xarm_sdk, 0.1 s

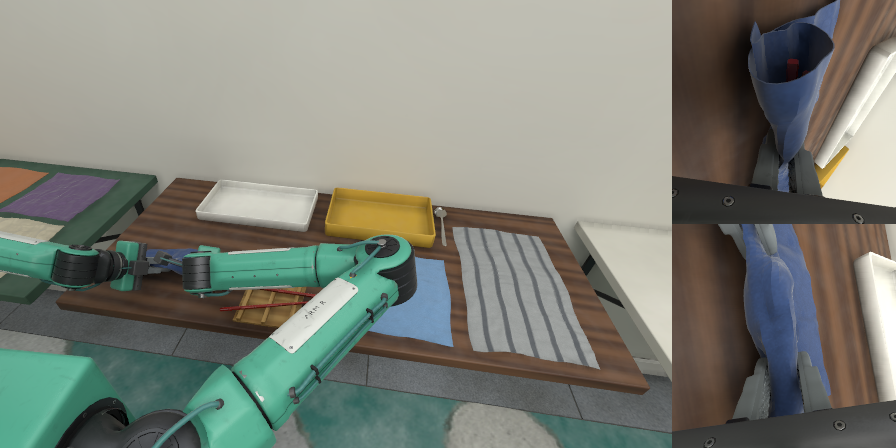R 564 -74 36, 66 31 -68, 73 -5 68, 25. L 567 43 37, 68 -41 -61, 65 -4 76, 9. Base. Camera -41 -431 698, 78 4 -62, 8 -100 4
right.set_servo_cartesian([564.3, -73.7, 36.2, 134.8, -15.3, 100.6])
right.set_gripper_position(191)
left.set_servo_cartesian([566.7, 42.7, 36.8, 128.6, 13.8, 69.5])
left.set_gripper_position(71)
base.move(0.0, 0.0, 0.0)

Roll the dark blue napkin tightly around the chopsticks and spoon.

right.set_servo_cartesian([563.3, -73.4, 34.9, 135.4, -15.2, 100.6])
right.set_gripper_position(146)
left.set_servo_cartesian([567.3, 42.7, 37.9, 128.4, 13.6, 69.4])
left.set_gripper_position(53)
